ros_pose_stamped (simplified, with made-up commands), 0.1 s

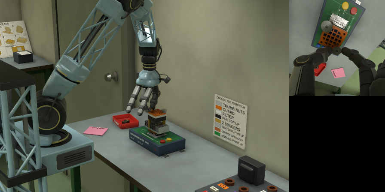R 621 126 184, 1 0 -100, -95 -32 -1, 22, tips 0 -23 176, 30 124 157, 0 22 178, -30 125 157. Camera -611 -1433 896, 58 75 -32, 79 -61 0
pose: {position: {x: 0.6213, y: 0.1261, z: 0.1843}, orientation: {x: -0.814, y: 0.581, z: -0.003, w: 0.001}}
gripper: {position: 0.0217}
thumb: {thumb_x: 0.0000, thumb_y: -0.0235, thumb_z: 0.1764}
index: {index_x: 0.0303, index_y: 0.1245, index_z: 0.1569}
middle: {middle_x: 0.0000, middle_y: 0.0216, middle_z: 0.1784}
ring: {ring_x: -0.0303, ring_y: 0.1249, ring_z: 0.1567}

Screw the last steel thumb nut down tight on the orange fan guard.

pose: {position: {x: 0.6206, y: 0.1269, z: 0.1848}, orientation: {x: -0.757, y: 0.653, z: -0.003, w: 0.001}}
gripper: {position: 0.0057}
thumb: {thumb_x: 0.0000, thumb_y: -0.0175, thumb_z: 0.1744}
index: {index_x: 0.0303, index_y: 0.1225, index_z: 0.1589}
middle: {middle_x: 0.0000, middle_y: 0.0136, middle_z: 0.1754}
ring: {ring_x: -0.0303, ring_y: 0.1229, ring_z: 0.1587}
